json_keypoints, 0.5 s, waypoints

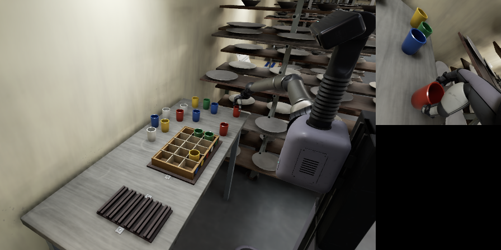R 450 -643 60, 0 0 -100, 71 -70 0, 44, tips 12 7 105, 20 63 106, 6 65 105, -8 34 55. Base. Camera 145 703 696, 38 -77 -50, -89 -46 4
{"arm": {"points": [450.0, -642.7, 180.4, 426.8, -620.5, 60.4, 472.8, -665.5, 60.4], "thumb": [12.3, 6.7, 104.7], "index": [20.0, 62.6, 105.9], "middle": [5.7, 65.0, 104.9], "ring": [-8.5, 34.1, 55.5]}, "base": [0.0, 0.0, 0.000]}

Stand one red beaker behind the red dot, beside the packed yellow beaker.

{"arm": {"points": [450.1, -641.9, 191.9, 433.0, -625.7, 71.9, 466.6, -658.6, 71.9], "thumb": [13.7, 22.0, 103.5], "index": [19.0, 56.4, 104.4], "middle": [5.5, 56.8, 103.9], "ring": [-8.5, 34.1, 52.1]}, "base": [0.0, 0.2, 0.000]}
